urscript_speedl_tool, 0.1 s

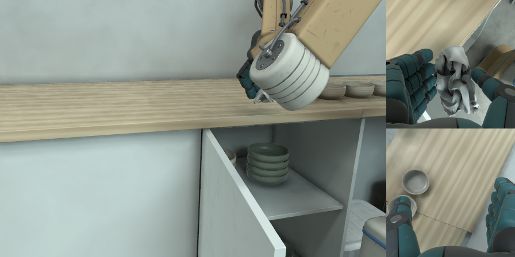R 344 -7 1449, -43 90 -5, -68 -28 67, 156, tips 0 -96 181, 43 93 184, 14 93 184, -14 93 184, -43 93 184. L 226 199 1076, 14 87 47, 86 13 -49, 72, tips 0 55 180, 43 -43 183, 14 -43 183, -14 -43 183, -43 -43 183. Camera 1164, 1 29 96, 100 -3 0

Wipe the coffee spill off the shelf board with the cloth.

speedl(in_tool([0.000, 0.000, 0.000, 0.00, 0.00, 0.00]), a=5) # right
rq_move(0) # right
set_thumb([0.000, 0.000, 0.000]) # right
set_index([0.000, 0.000, 0.000]) # right
set_middle([0.000, 0.000, 0.000]) # right
set_ring([0.000, 0.000, 0.000]) # right
set_little([0.000, 0.000, 0.000]) # right
speedl(in_tool([0.001, -0.223, -0.013, 0.17, -0.04, -0.30]), a=5) # left
rq_move(162) # left
set_thumb([0.000, 0.000, 0.000]) # left
set_index([0.000, 0.000, 0.000]) # left
set_middle([0.000, 0.000, 0.000]) # left
set_ring([0.000, 0.000, 0.000]) # left
set_little([0.000, 0.000, 0.000]) # left
